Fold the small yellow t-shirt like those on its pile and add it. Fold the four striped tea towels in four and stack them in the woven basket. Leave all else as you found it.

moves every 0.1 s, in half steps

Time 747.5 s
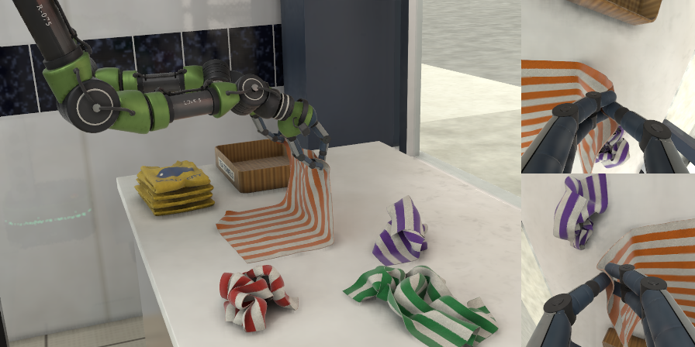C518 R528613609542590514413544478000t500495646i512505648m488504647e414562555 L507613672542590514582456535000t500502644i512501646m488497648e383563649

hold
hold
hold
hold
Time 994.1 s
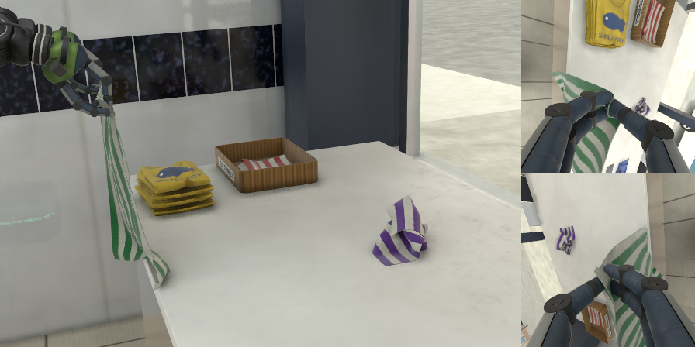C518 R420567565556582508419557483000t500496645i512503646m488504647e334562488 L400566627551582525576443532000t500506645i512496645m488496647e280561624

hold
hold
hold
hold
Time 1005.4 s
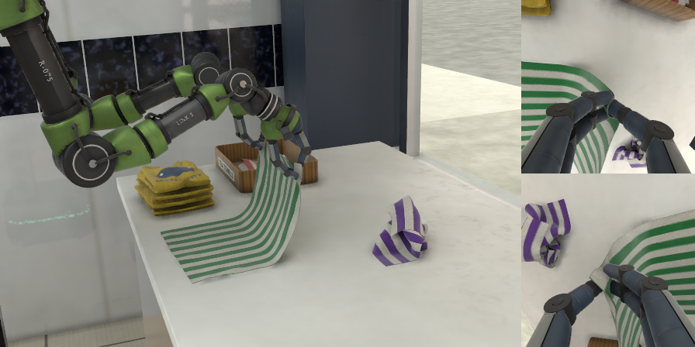C518 R513614595523597507405524481000t500495645i512503646m488504647e411587546 L492614659523597507589476539000t500505645i512497645m488497647e380587642

R464502460498492501500 L439504455
R462504461 L437506455
R460510461499494502500 L438510457501498502500
R455520467 L438520464
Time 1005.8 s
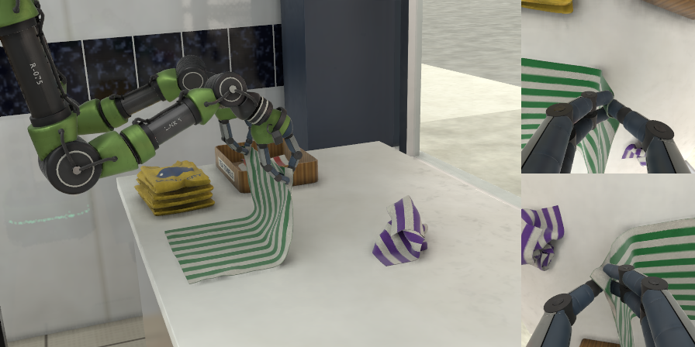C518 R507615589522597507406523477000t500495645i512503646m488504647e405588542 L483615652522597507589477539000t500505645i512497645m488497647e371588640

R448528471 L437530470
R443536475 L439536474499500502500
R439538476 L437540476
R437540476499500502500 L438540478
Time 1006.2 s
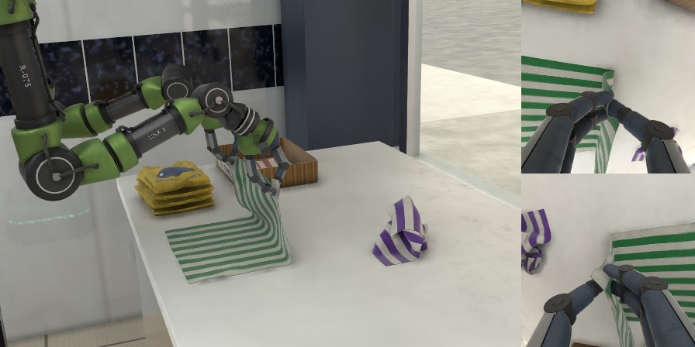C518 R499620585521597507406523476000t500495645i512503646m488504647e396589538 L474620647521597507589478539000t500505645i512497645m488497647e362589640

R437540476 L438540478
R439540476 L438542478501500502500
R439542476 L440542478
R440542478 L440542478
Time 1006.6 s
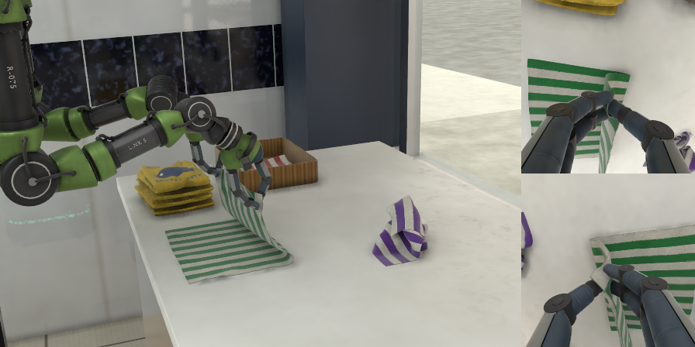C518 R490626582521598506405522476000t500495645i512503646m488504647e387589533 L464626644521598507589478539000t500505645i512497645m488497647e352589640

R440542478 L440542478499500502500
R440544478 L440544478
R442546477 L440546480
R442546477 L440548480
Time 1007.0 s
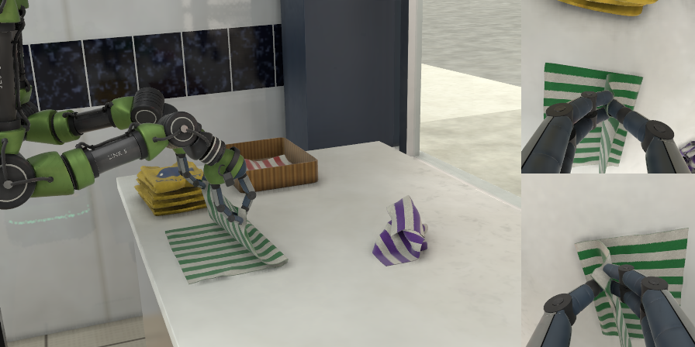C518 R481633578521598506405522476000t500495645i512503646m488504647e378588528 L455633640520598506590479539000t500505645i512497645m488497647e343588642

R443546477 L443550481
R444548478 L442550479
R443548477 L442550479
R443548477 L442548479
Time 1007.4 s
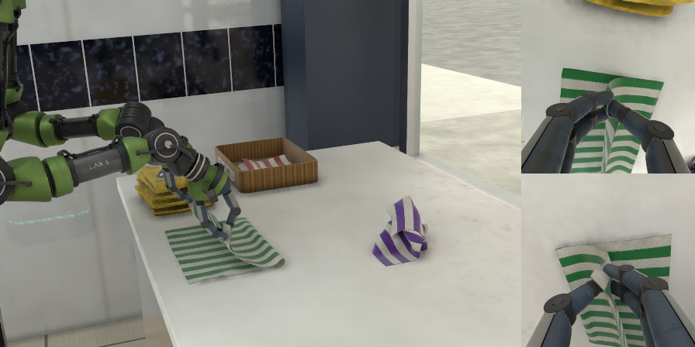C518 R472641575521598506405522476000t500495645i512503646m488504647e371587523 L447641637520598506590479539000t500505645i512497645m488497647e335587645

R443548477 L443548481
R444548478 L443548481
R446546480 L445548480
R460534484 L461534486
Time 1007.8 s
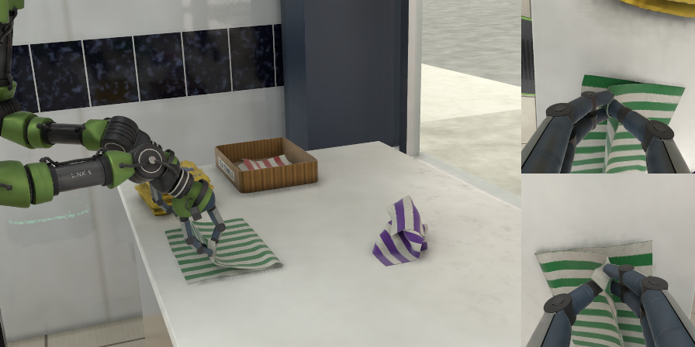C518 R464648572521598506405522476000t500495645i512503646m488504647e364584518 L438648634520598506590479539000t500505645i512497645m488497647e330585648

L475522493
hold
L496504499
hold
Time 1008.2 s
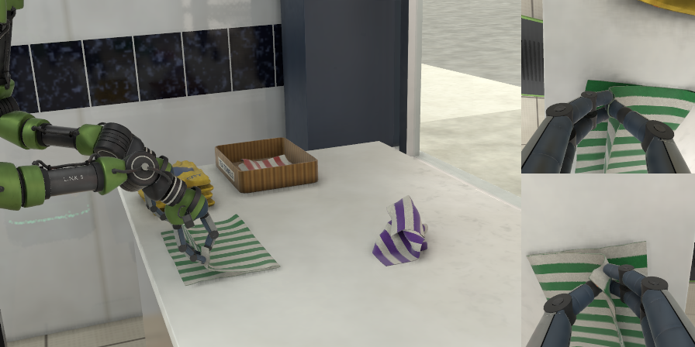C518 R461651571521598506405522476000t500495645i512503646m488504647e362583516 L435651633520598506590479539000t500505645i512497645m488497647e328584650

hold
R491506496 L496508499
R483514492501500502500 L493516498
R476522490 L491524496
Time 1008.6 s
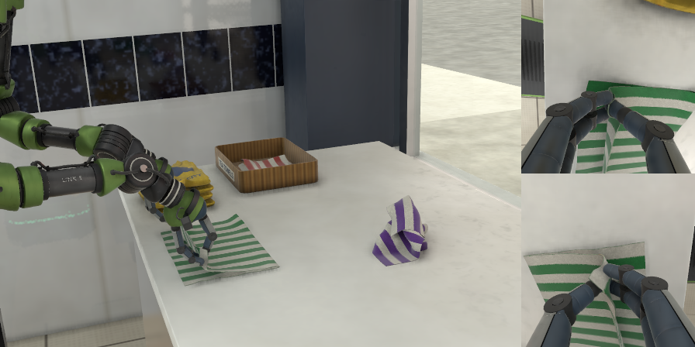C518 R460652570520598506405521476000t500495645i512503646m488504647e362583516 L435652633520598506590479539000t500505645i512497645m488497647e328584650

R476526488501502502500 L490528494
R474528489 L490528494
R476526490 L490528494
R481518493 L493520496
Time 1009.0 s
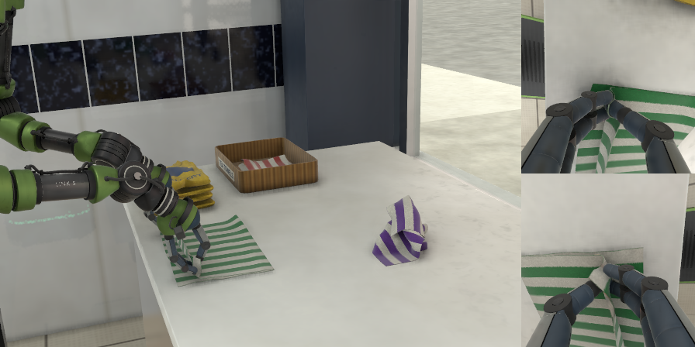C518 R456656569520598506405521477000t500495645i512503646m488504647e360582514 L433656632520598506590479539000t500505645i512497645m488497647e328584651

hold
R495504497
hold
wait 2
R500500500499502502500t500519488i500486492m500484491 L498502501501500502500t500482489i500511494m500514492
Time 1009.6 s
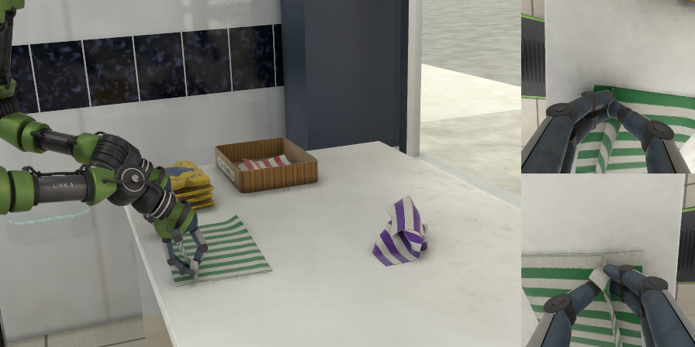C518 R455657568520598507405521477000t500495645i512503646m488504647e360582513 L433657631520598506590479539000t500505645i512497645m488498646e328584651

R500498500497504505500t500499497i500505499m500504498 L498500501501500504500t500502497i500493500m500495499
R498498499498502507500t500479500i500527501m500527500 L496500499500498506500t500522501i500478502m500476501
R496496499498502507500t500466501i500534501m500533500 L496498499498498507500t500529501i500472502m500470501
R493496498498500507500t500466501i500531501m500531500 L495496495498500507500t500530502i500474502m500473501
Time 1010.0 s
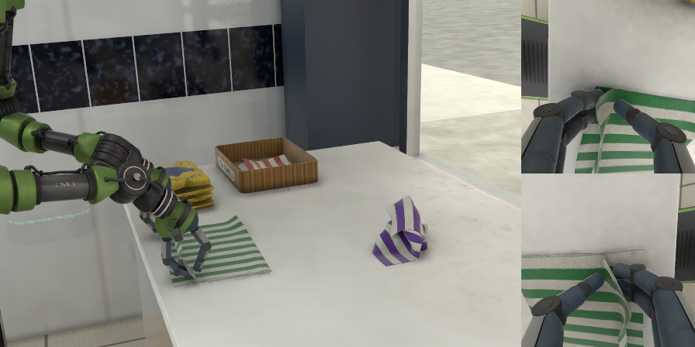C518 R455657568517598505404518478025t500479645i512521647m488522647e360582513 L433657631517598506590482540023t500521645i512481647m488481647e329584651

R492496500498500507500t500481500m500517499 L493496496498500507500t500519500i500480500m500480500
R491496498498500507500i500507500 L493496496498500507500t500509500i500489500
R491498498498500507500i500502500m500502500 L493498496498500507500t500503500
R491496498498500507500 L493496496498500507500
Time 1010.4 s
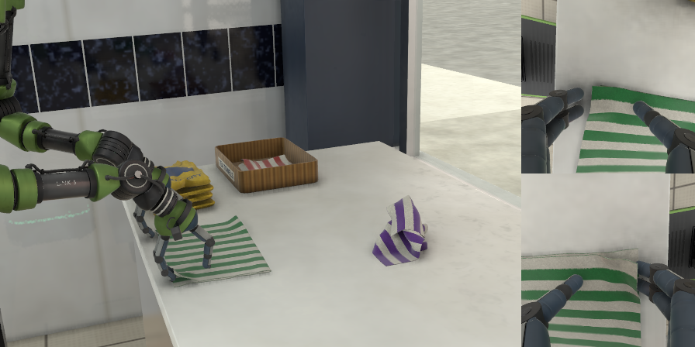C518 R453656568513599504404514478060t500461645i512538647m488538646e361582514 L431657631514599505591485540059t500539646i512463647m488463647e329585650

R491494498498500507500 L493494496498500507500
R491492498498500507500 L493492496498500507500
R491490498498500507500 L491490496498500507500
R491490498498500507500 L491490498498500507500
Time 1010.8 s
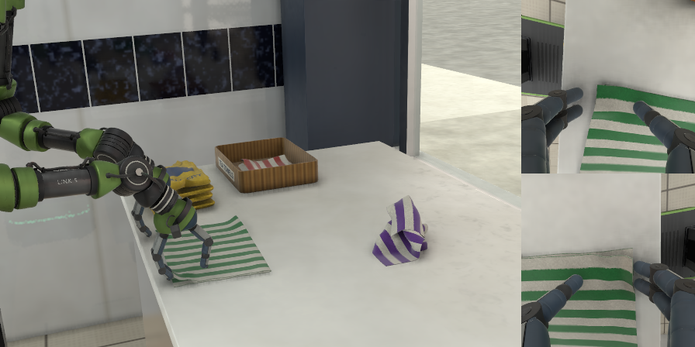C518 R452656567510599503403510477061t500461645i512538647m488539647e361582514 L430656630510599504591489540060t500539646i512462647m488462647e329585650

R491488498500500506500 L491488496498500507500
R493488498498500507500 L491490496498500507500
R493488498498500507500 L493490496498500507500
R491490498498500507500 L493488496498500507500
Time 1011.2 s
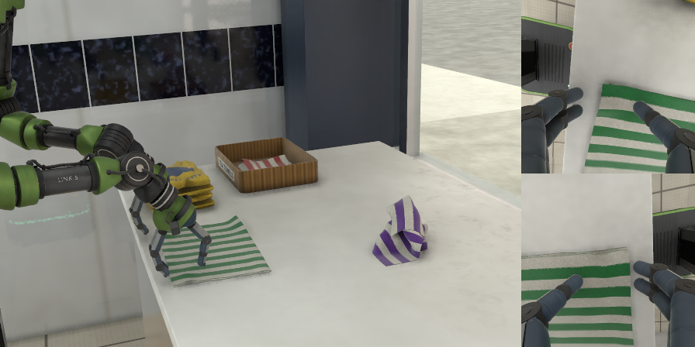C518 R451654567506600502403506477061t500461645i512538647m488539647e361582514 L429654630507600503591493540060t500539646i512462647m488462647e329585650

R491490498498500507500 L493488498498500507500
R491488498498500507500 L493488496498500507500
R491488498498500507500 L493488496498500507500
R493488498498500507500 L493488496498500507500
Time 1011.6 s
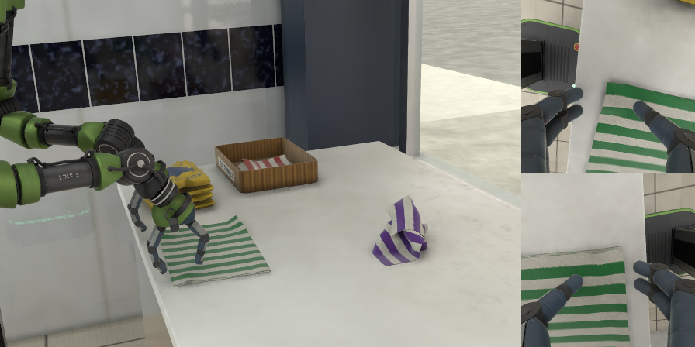C518 R449652567503600501403503477061t500461645i512538647m488539647e361582514 L428652629503600501592497540060t500539646i512462647m488462647e330585650

R493488498498500507500 L493488498498500507500
hold
hold
hold
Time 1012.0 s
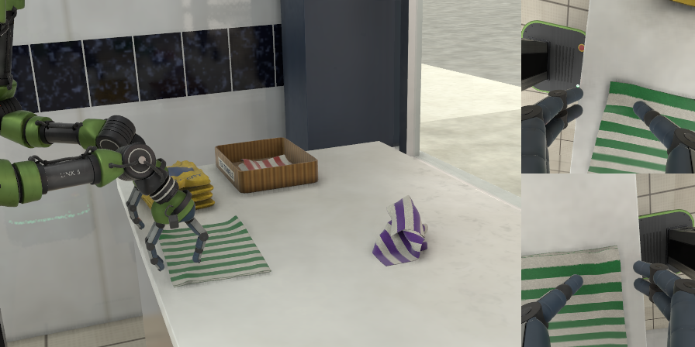C518 R449651567500600500403500477061t500461645i512538647m488539647e361583515 L427651629500600500592500540060t500539646i512462647m488462647e330585649

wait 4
R501500498 L500500500
hold
hold
R500500500
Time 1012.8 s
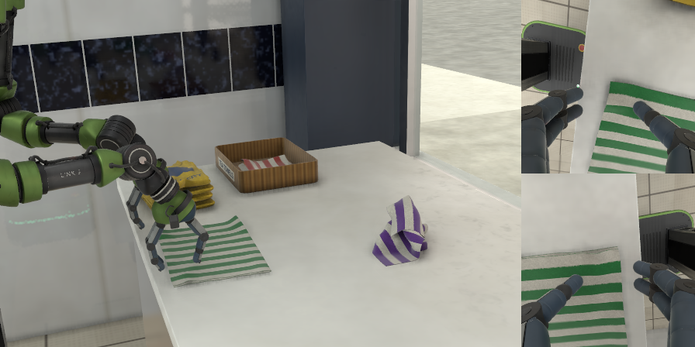C518 R449651566499600500403499477061t500461645i512538647m488539647e361583515 L427651629500600500592500540060t500539646i512462647m488462647e330585649

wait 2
R512502505497502505500 L519500503499498504500
R523504508497504511500 L541502505497496511500
R535504513494506516500 L558502508494496516500
R539506514495506518500 L567504508493494519500
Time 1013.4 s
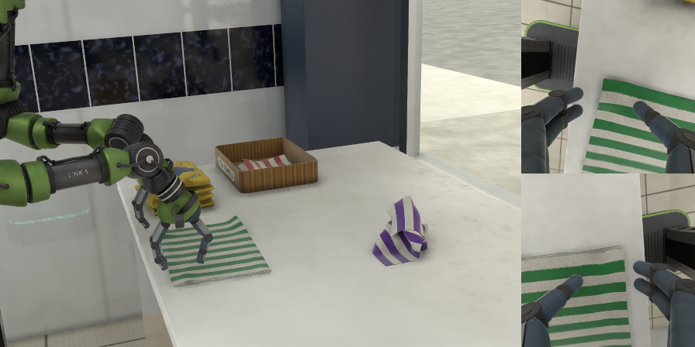C518 R451651567495600499402495479061t500461645i512538647m488539647e365584518 L431651629496600499591504541060t500539646i512462647m488462647e335587646

R541506513493506519500 L569504508493494521500
R541506513493506519500 L569504508495494520500
R539504514493506519500 L567502508495494520500
R537506512493504519500 L562504507495496518500
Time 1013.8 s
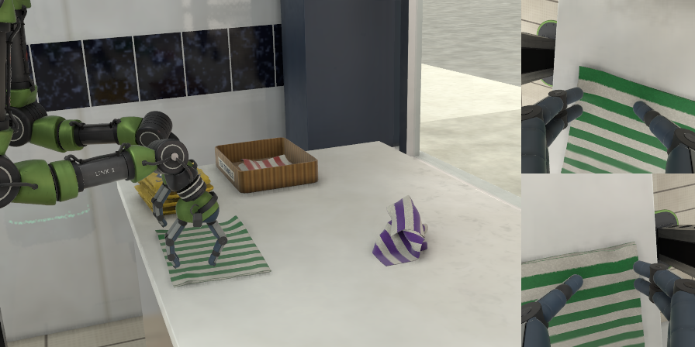C518 R458652569485599495403484482061t500461645i512538647m488539647e375588525 L442652631485599496588516544060t500539646i512462647m488462647e350589641

R527520509496504514500 L547518505496496514500
R518534505 L530532502
R507532502 L513530501
L502520499
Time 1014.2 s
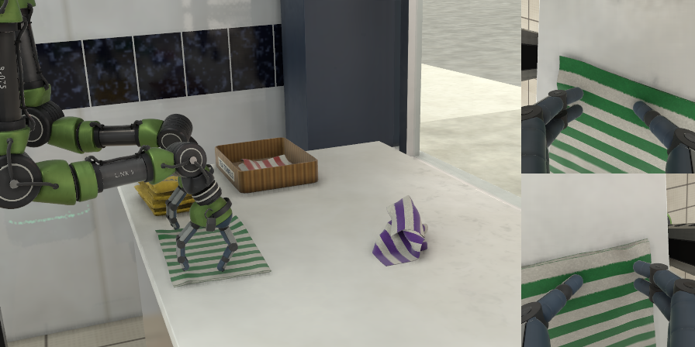C518 R462657571479597493404478484061t500461645i512538647m488539647e381589530 L448656631478597493586522545060t500539646i512462647m488462647e360589640

R498506501500500500500
L498502501
hold
hold
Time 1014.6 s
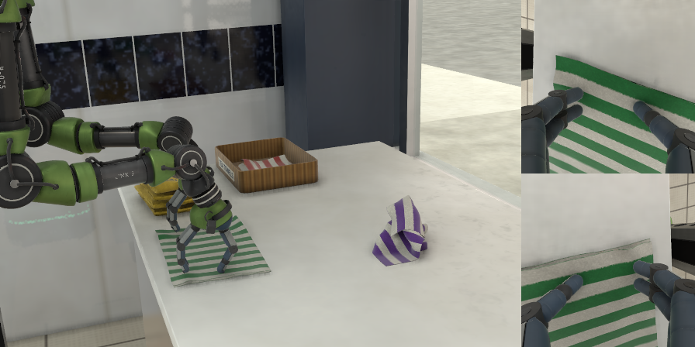C518 R462657571479598493404478484060t500461645i512538647m488539647e382589530 L448657631479598493587522545060t500539646i512462647m488462647e360589640

R495502505502502501500 L515500510498500501500
R491502511505502503500 L532502518
R486502516505502503500 L547502526496500501500
R485502519505502505500t500500501 L552502529496500499500
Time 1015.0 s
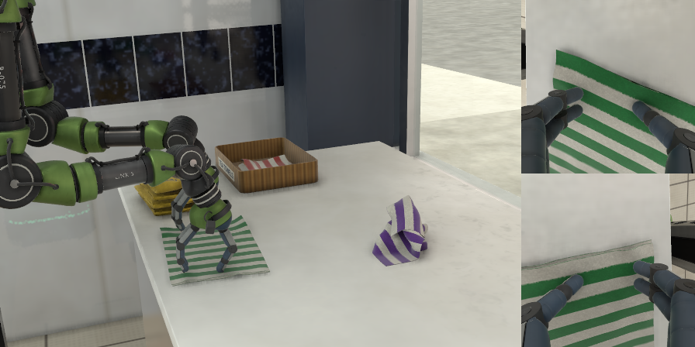C518 R461657572478598495404478485060t500461645i512538647m488539647e382589530 L452657633479597493586522545058t500538645i512462647m488462647e363589639

R485502521507504504500 L554502528496500499500
R483502521507504504500t500499501 L556502528496500499500
R482502524507504504500 L555502526496500499500t500503500
R482502526507504504500 L557502523496500499500
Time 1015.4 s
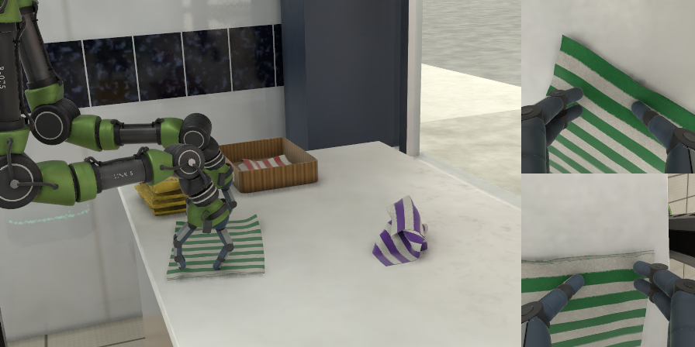C518 R459657575477597499404477486059t500462646i512538647m488539647e381589529 L461657638479597490587523544057t500537645i512462647m488462647e372588639

R483502528507504504500 L557502523496500499500t500505501
R483502530507504504500 L556502522496500499500
R482502532507502504500t500498500 L558502521496500499500
R481504535510502506500 L557502519496500499500
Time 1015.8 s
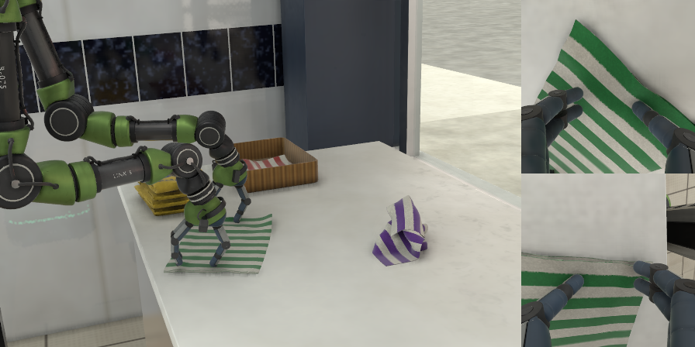C518 R457657580476597503404476487060t500461646i512538647m488539647e382589529 L470657641480597488587523544059t500538645i512462647m488462647e380587640

R477504536510504506500 L558502513494500500500t500505501
R473502537510504506500 L558504506494500500500t500505500
R464502535510504507500 L558504498493500498500
R457502533512504507500 L557504490493500498500t500505500
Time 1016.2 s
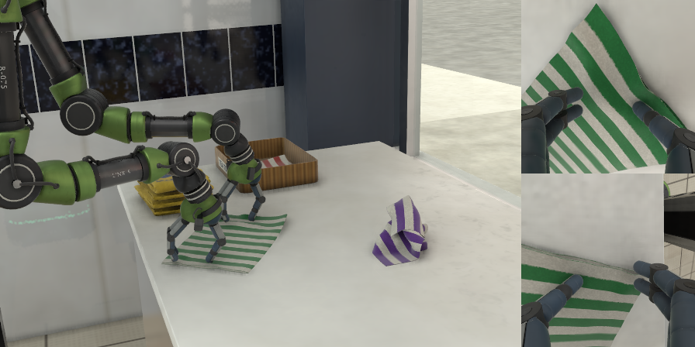C518 R454657585474596509404475488061t500461645i512538647m488539647e382589528 L479657642481597486587524543059t500538645i512462647m488462647e390584641

R451502533512506507500 L552504479491500498500
R447504534512506507500 L550504469491500498500
R446504536513506509500 L545504460491500498500
R447504540513506509500 L541504455491500498500
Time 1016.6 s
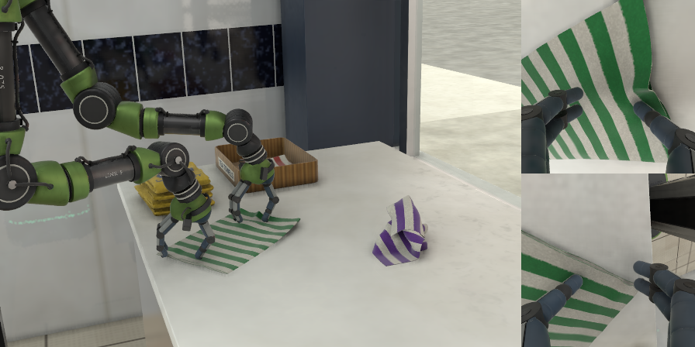C518 R447657591472595516404474489061t500460645i512538647m488539647e379588525 L488657639482597482587524542060t500540645i512462647m488462647e398580640

R449504541513506509500 L538504452491500498500
R453504547513506509500 L535504448492500500500
R458504549513506509500 L530504446492500500500
R461504553513506511500t500500501 L526504445492500500500
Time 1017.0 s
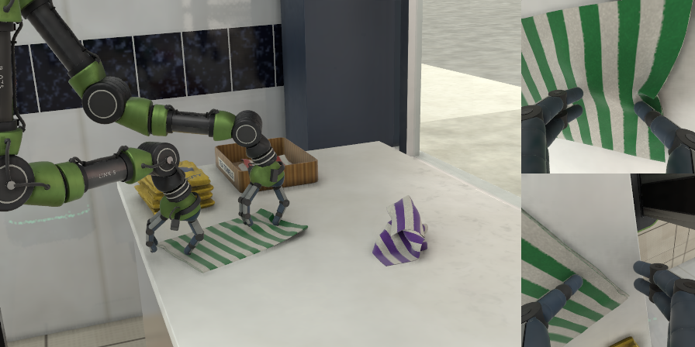C518 R440656598470593523405472490061t500460645i512538647m488539647e379588523 L494657631483596478588524542061t500540645i512462647m488462647e404577639

R463504554513506511500 L523504442491500498500
R467504553513504511500 L517504443491500498500t500502501
R476504540510504507500 L510504456
Rt500499500
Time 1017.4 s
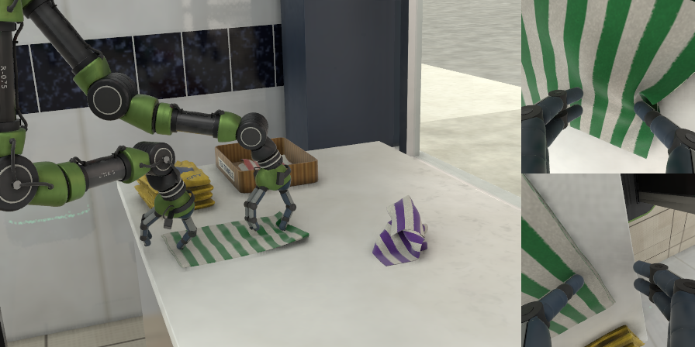C518 R435656605468590530405469491059t500462646i512538647m488539647e380588523 L498657623485596475588525541061t500540646i512462647m488462647e408574636

hold
Rt500498500
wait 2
Lt500502501
R501494502498498499500t500498500 L494496500500500500500t500501500
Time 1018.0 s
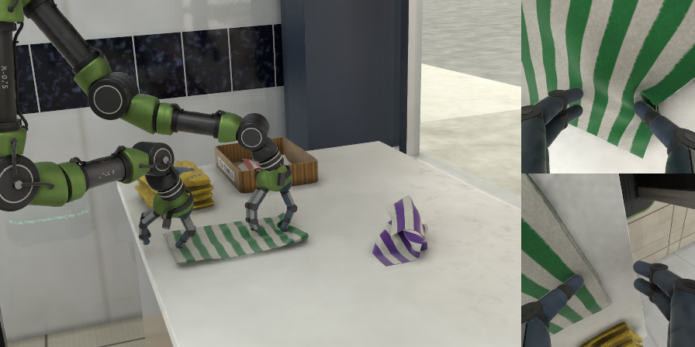C518 R435656607468589531405469492059t500462645i512538647m488539647e381588523 L498656622485595474588525541061t500540646i512462647m488462647e409574636

R512472505496496493500t500497500 L490476503505504495500
R528460504492494486500 L480464510508506492500
R549462498491492484500t500499500 L470464519510506491500
R562476491489492484500t500501500 L458476528508506492500t500499500
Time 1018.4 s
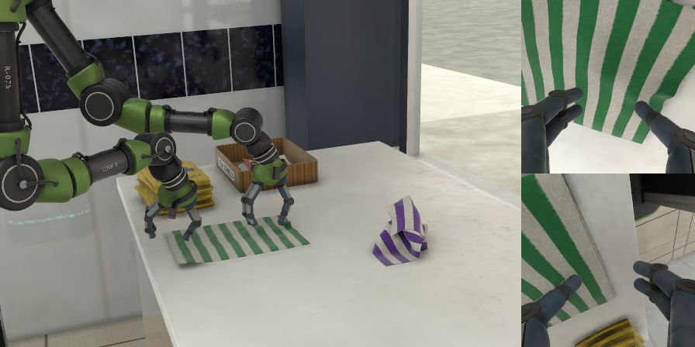C518 R440652607472592527404474490062t500459645i512538647m488539647e382589524 L496652624488597479590520539062t500541646i512462647m488462647e403578636

R573490486489490484500 L453488534508506492500
R577498485489490484500 L453494538507508494500
R578500482489490484500t500501500 L453498540507508494500
R581500483489490484500 L453498540507508494500
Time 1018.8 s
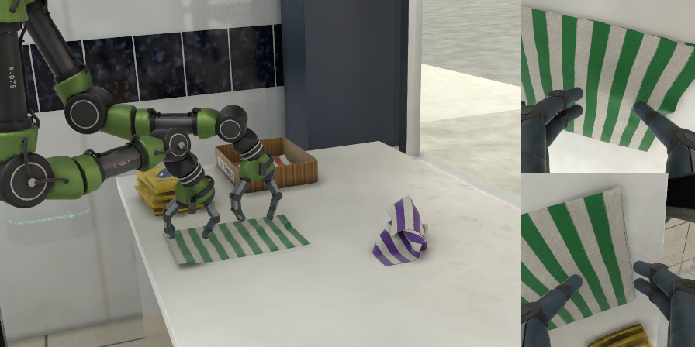C518 R452651604478596520403481486061t500460645i512538647m488539647e385589529 L489651630491598482592515536061t500540646i512462647m488462647e393582638

R580502482489490484500 L451500541509506493500
R581502483489490484500 L450500537509506493500
R580508488489488484500 L448506529509506493500
R579510494489488482500 L448510521508506492500
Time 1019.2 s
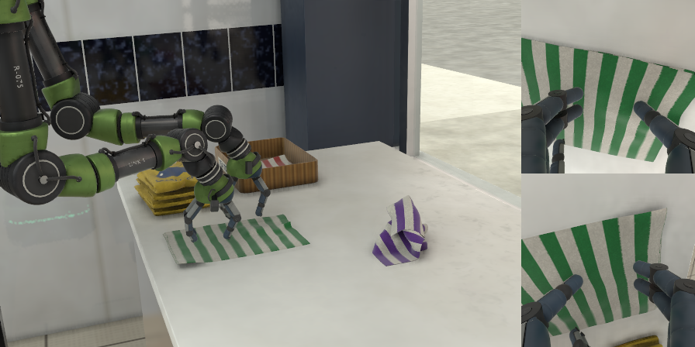C518 R465652602485598514403488481061t500461645i512538647m488539647e390589534 L481652635494599487594510534061t500540646i512462647m488462647e383586639

R579514499489486482500 L446514513510506491500
R579516499489486482500 L445516511510506491500
R579518500489486482500 L444516509510506491500
R566516500492488486500 L452514507509506493500
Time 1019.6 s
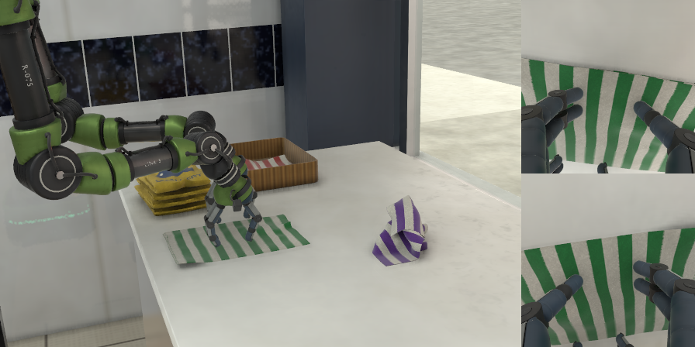C518 R478655601493600507404495474061t500461645i512538647m488539647e396589539 L473654637499600492595504531061t500540646i512462647m488462647e372588639

R544510500495492489500 L468510505
hold
hold
R502498499
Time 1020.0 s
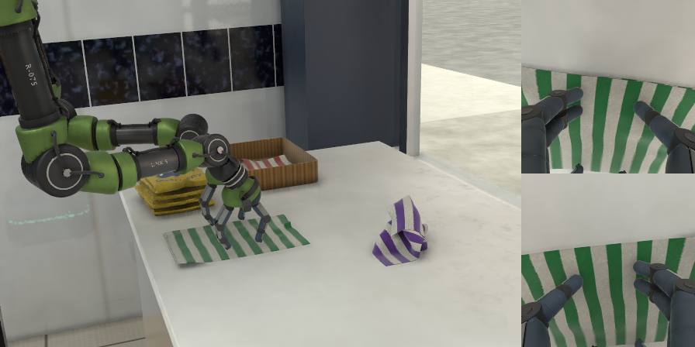C518 R482656601496600505404498471061t500461645i512538647m488539647e399589541 L470655638500600494595502530061t500540646i512462647m488462647e368589639

L498498499
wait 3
R498498501
L498498499
hold
hold
R500504494 L499506502
R501508489499500498500 L501514504501500498500
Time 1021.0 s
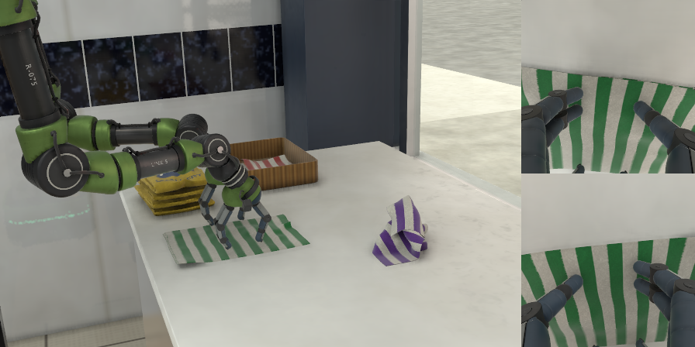C518 R482656601497600505404498471061t500461645i512538647m488539647e399589541 L470656638500600494595502530061t500540646i512462647m488462647e368589639

R501510489
L501508502
hold
hold
hold
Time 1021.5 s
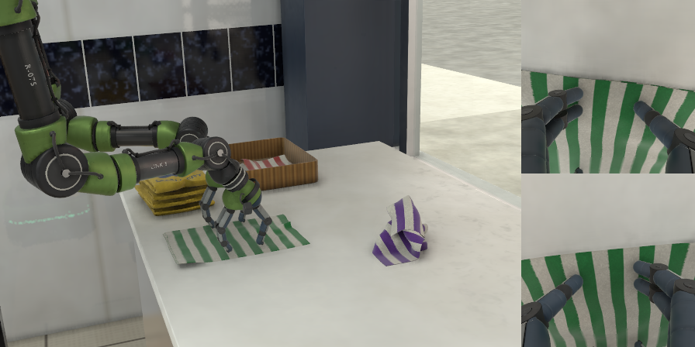C518 R482657600497600505404499472061t500461645i512538647m488539647e399589541 L471657638501600495595501530061t500540646i512462647m488462647e368589639

hold
R498502499 L498502501
R498506499 L498506501
R499510498 L500510500
R500512500 L500512500
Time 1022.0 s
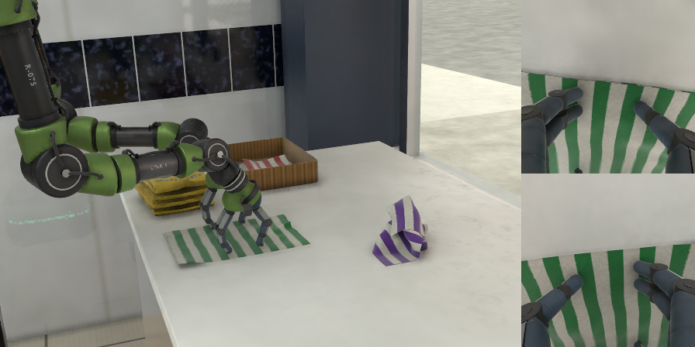C518 R482658600497600505404499471061t500461645i512538647m488539647e399589541 L471658638501600495595501530061t500540646i512462647m488462647e368589639

R500512500 L500512500
R498510501 L498512501
R498498499 L498498499
Lt500499500i500501500
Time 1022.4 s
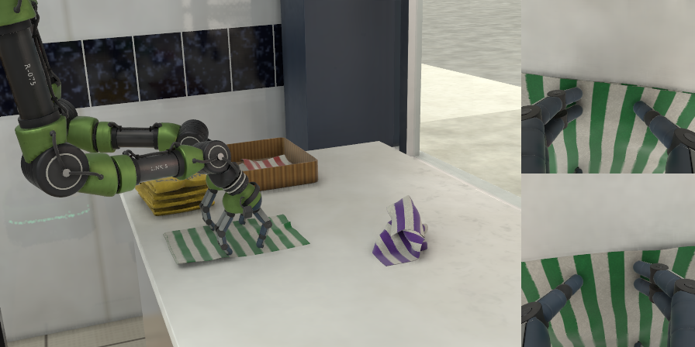C518 R482659600497600505404499471060t500461645i512538647m488539647e399589541 L471659638501600495595501530061t500540646i512462647m488462647e369589639

R500496500
hold
hold
hold
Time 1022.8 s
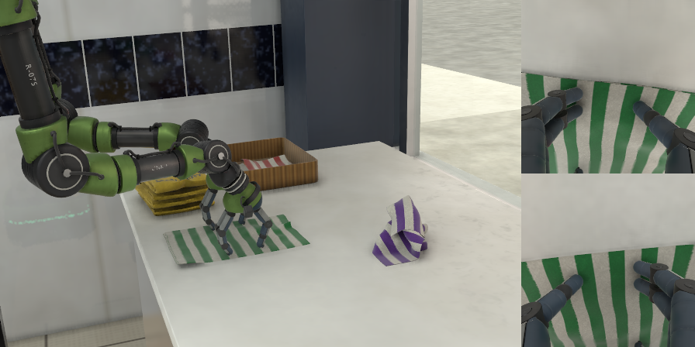C518 R483659600497600505404499472061t500461645i512538647m488539647e399589541 L471659638501600495595501530060t500539646i512462647m488462647e368589639

hold
R498500501 L498500501
R498502501 L498502501
R498506501 L498504501
R498508501 L498506501
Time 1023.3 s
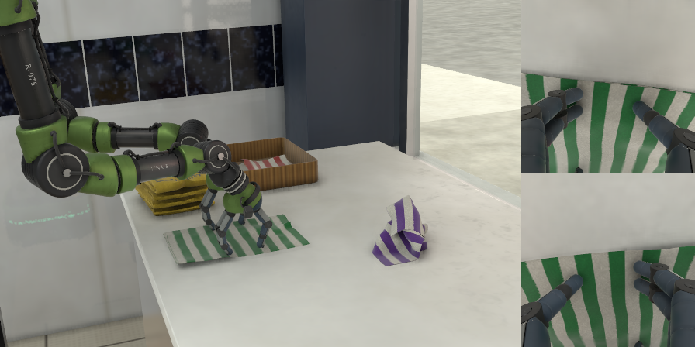C518 R483659600497600505404499471061t500461645i512538647m488539647e399589541 L471659638501600495595501530060t500539646i512462646m488462647e368589639

R498510499
L498506501
hold
R498508499i500499500
Lt500501500
hold
